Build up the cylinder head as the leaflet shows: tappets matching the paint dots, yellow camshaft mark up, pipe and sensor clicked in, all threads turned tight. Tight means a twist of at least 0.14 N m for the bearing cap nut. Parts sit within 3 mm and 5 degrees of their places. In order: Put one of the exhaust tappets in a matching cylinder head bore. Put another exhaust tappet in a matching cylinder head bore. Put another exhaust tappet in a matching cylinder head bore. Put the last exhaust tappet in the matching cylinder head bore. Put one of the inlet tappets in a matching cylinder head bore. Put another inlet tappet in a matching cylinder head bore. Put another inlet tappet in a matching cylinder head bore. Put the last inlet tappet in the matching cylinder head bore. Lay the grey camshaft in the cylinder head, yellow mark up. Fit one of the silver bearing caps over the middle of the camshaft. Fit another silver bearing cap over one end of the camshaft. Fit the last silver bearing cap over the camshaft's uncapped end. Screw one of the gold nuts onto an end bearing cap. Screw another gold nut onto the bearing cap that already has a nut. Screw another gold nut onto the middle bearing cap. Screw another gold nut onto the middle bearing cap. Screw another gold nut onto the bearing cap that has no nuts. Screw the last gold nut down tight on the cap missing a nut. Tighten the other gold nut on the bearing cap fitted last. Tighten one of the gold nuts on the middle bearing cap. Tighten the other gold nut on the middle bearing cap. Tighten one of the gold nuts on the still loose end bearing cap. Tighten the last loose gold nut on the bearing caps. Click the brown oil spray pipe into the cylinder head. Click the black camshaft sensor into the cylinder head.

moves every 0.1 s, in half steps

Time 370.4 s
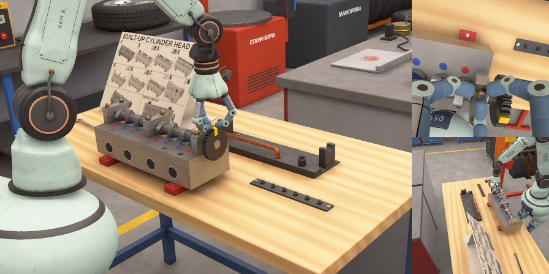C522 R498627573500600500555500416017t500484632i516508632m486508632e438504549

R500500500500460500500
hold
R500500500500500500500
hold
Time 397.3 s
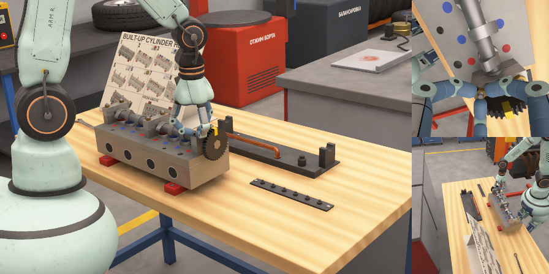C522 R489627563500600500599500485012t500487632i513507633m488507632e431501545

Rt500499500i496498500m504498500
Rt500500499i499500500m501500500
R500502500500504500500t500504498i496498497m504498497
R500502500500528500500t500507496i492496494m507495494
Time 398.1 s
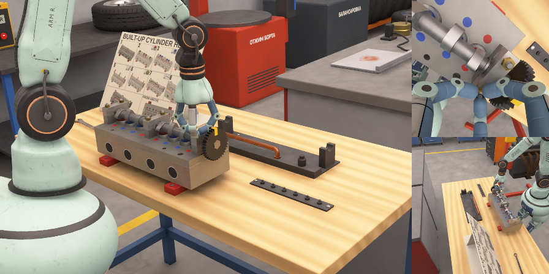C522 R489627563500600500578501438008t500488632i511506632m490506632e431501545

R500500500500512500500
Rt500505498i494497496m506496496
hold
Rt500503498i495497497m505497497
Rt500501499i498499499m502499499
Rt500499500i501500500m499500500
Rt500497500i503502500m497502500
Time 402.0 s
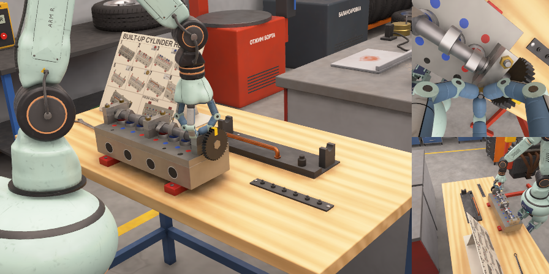C522 R489627563499600500576501435007t500489632i510507632m490505632e431501545

hold
R502500499500500500500
hold
Rt500517486i479485478m523489477
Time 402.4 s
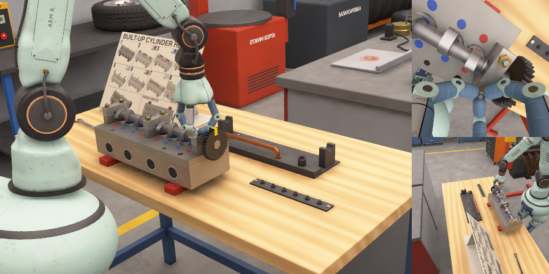C522 R489626563499600500575501433007t500488632i510507632m489504633e431501545

Rt500506496i492494494m509495494
Rt500499500i501500500m499500500
Rt500497500i503502500m497502500
R500502500t500495500i504503500m496503500
hold
Rm498502500
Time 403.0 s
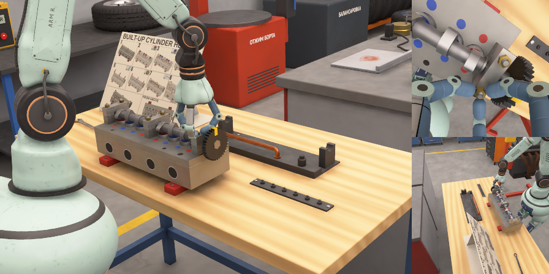C522 R489627563499600500575501434017t500483632i514509632m486507632e431501545

Ri501500500
R500500500500492500500
R500500500500454500500
R500500500500412500500
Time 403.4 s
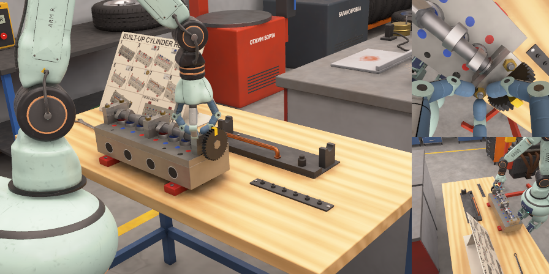C522 R489627563499600500589501454018t500483632i514509632m485508632e431501545

R500500500499394498500
R500500500499400498500
R500500500500438500500
R501500502501478502500
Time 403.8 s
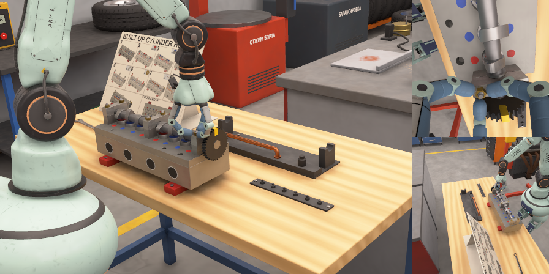C522 R489627563500600500599500511018t500483632i514509632m485507632e431501545

Rm500501500
hold
Rt500505500i497497500m505499500
hold
Ri497497500
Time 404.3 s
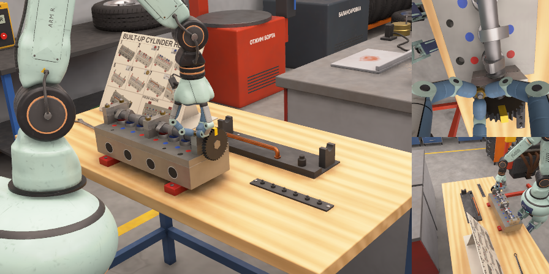C522 R489627563499600500599501512012t500486632i512507632m487506632e431501545

Rt500499500i496498500m500501500
Rt500504497i495497496m506498496
Rt500513491i484491486m518491486
Rt500517487i479488480m522488480
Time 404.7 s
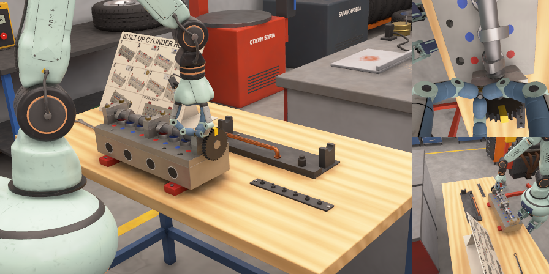C522 R489627563499600500599501512008t500488631i510507631m489505631e431501545

Rt500516488i480488481
hold
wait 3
R502500499500508500500
R502500499500546500500
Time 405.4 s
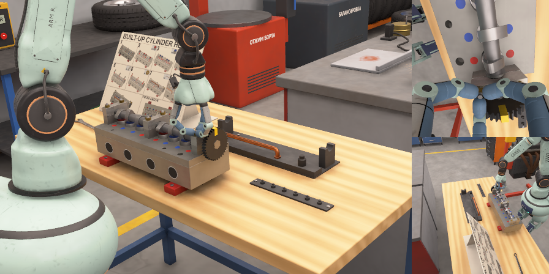C522 R489627563499600500600501505008t500488632i510507631m489505632e431501545

R500500500500588500500t500516487i480487479m523489479
R500500500500608500500t500519485i478485476m525487475
R500500500500602500500t500520482i475484472m527486471
R500500500500564500500t500521481i475484470m528485469
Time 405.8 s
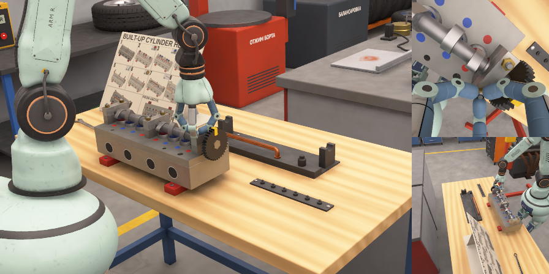C522 R489627563499600500578501437008t500488632i510507631m489505632e431501545

R502500499500524500500
Rt500520483i476484473m527486472
Rt500517486i479486478m524488477
Rt500513490i483488484m519490484
Rt500505497i493496495m507496495
Rt500499500i501500500m499500500
Rt500497500i503502500m497502500
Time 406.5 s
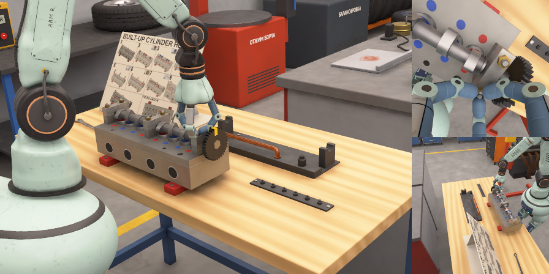C522 R489626563500600500575501433009t500487632i510507632m488505632e431501545

Rt500496500i504502500m497503500
Ri503502500m498502500
hold
Rt500499500m499501500
R498500501500492500500i501500501
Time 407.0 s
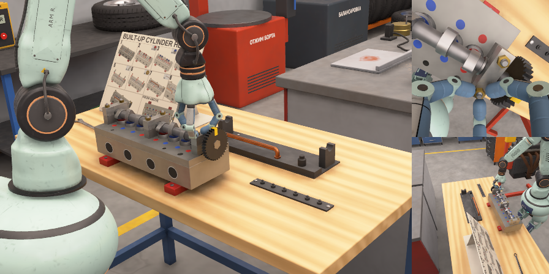C522 R489627563500600500575501433016t500484632i513509632m486507632e431501545

R498500501500454500500i501500501
R500500500500412500500t500499501m500501501
R500500500500394500500
R500500500499398498500i501500500
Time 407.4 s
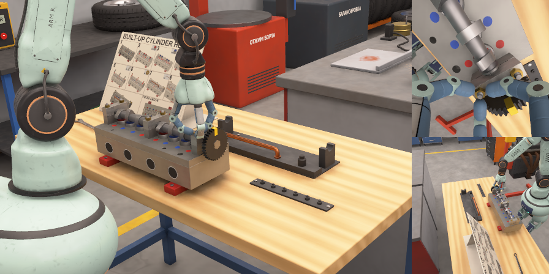C522 R489627563499600500598501482018t500483633i514509632m485508633e431501545

R500500500500436500500
R500500500500478500500
Rm500501500
hold
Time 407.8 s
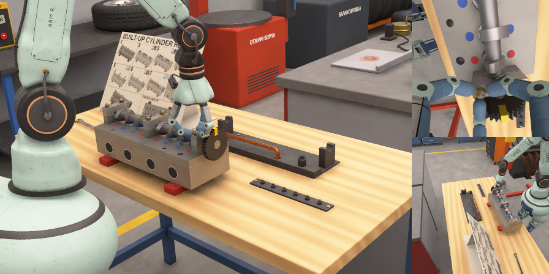C522 R489627563500600500599500511018t500483633i515509632m485507633e431501545

Rt500505500i496498500m505499500
hold
Rt500505500i496498500m505498500
Rt500500499i496497500m502499500
Rt500504496i494496495m507497495
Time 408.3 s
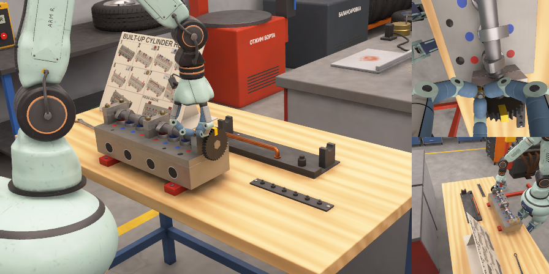C522 R489626563500600500599500511010t500487633i512507633m488506633e431501545

R500502500t500514489i483490484m518490484
Rt500517487i479488479m522488479
Rt500516488
Rt500517487i479487479m523488478
Rt500516488
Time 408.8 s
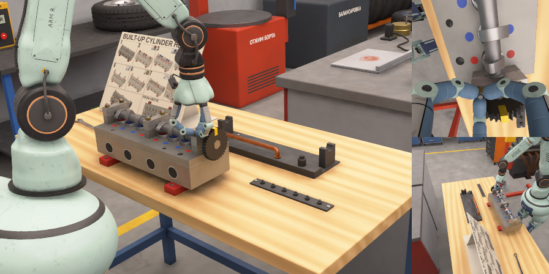C522 R489627563500600500599500511008t500488631i510507632m489505632e431501545

hold
Ri479486479m523488478
R500500500500508500500
R500500500500546500500
R500500500500588500500
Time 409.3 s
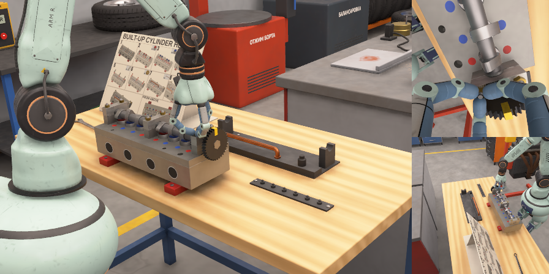C522 R489627563500600500599500487007t500488631i510507632m489505632e431501545

R500500500500606500500t500517487i478485477m524488476
R500500500500602500500t500519484i476484473m526487472
R500500500500562500500t500521482i474483469m528486468
hold
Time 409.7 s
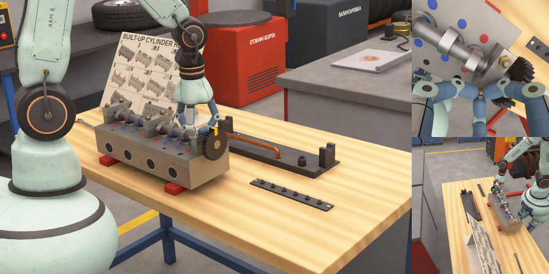C522 R489627563500600500575500434007t500489631i510507632m489505632e431501545

Rt500520484i475483472m527486471
R500500500500500500500t500517487i479485477m524488476
Rt500515489i481486480m522489479
Rt500511492i485489486m518491485
Rt500504498i494496496m507497496
Rt500499500i501500500m499500500
Rt500497500i503502500m497502500
Rt500495500i504502500m496502500
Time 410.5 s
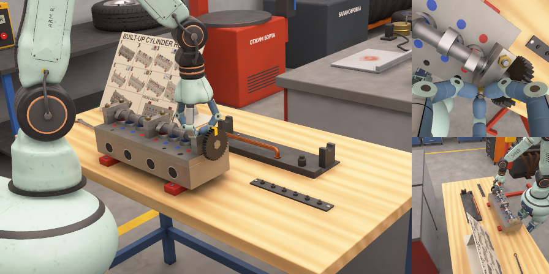C522 R489627563500600500575500434012t500486632i512508632m487506632e431501545

hold
Rt500498500m498502500
Ri501500500
R500500500500492500500i501500500
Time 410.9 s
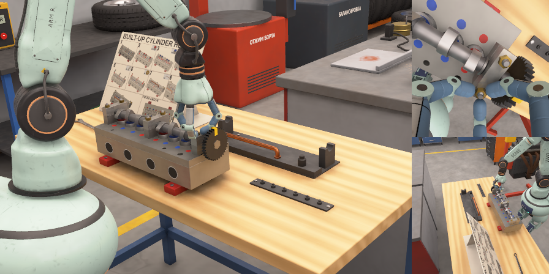C522 R489627563500600500575500434017t500483632i514509632m485508632e431501545

R502500499500454500500
R502500499500412500500t500499500
R500500500500394500500t500499501
R498500501500398500500
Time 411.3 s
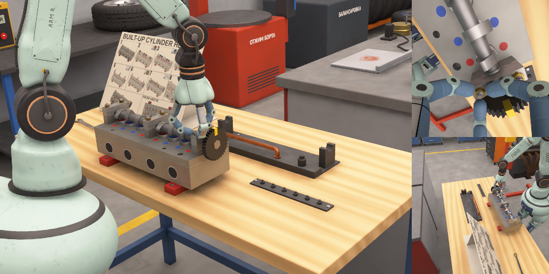C522 R489627563500600500600500493018t500482632i514509632m485508632e431501545

R500500500500438500500
R500500500500480500500
hold
Rm500501501
Rt500505500i496497501m504499501
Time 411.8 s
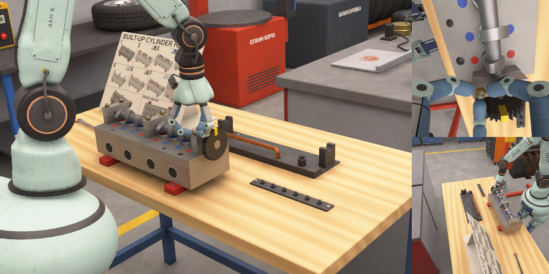C522 R489627563500600500599500511018t500482633i514509632m485508632e431501545

Ri496497500
Rt500505500i496497500m505498500
Rt500505500i499500500m505498500
Rt500504497i494496496m507497496
Rt500512490i482490484m518490484
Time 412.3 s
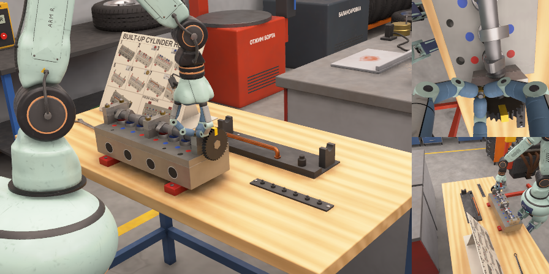C522 R489626563500600500599500511009t500488633i512507633m489506633e431501545

R500502500t500520482i473485471m526485471
Rt500519483i475485473m525486473
hold
Ri475484472m526487472
Rt500519483m527486471
Ri474483471
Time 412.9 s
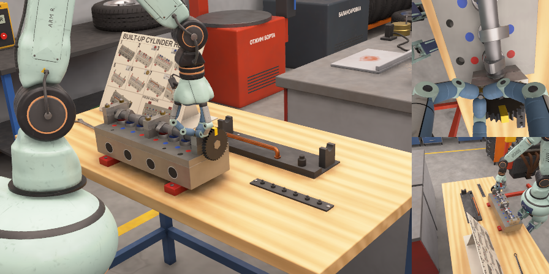C522 R489627563500600500599500511007t500489632i510507632m489505632e431501545

R500500500500504500500t500520482i474483470m527486470
R500500500500524500500i474483469m528486469
R499500498500544500500t500521481i473482468m528486468
R499500498500552500500
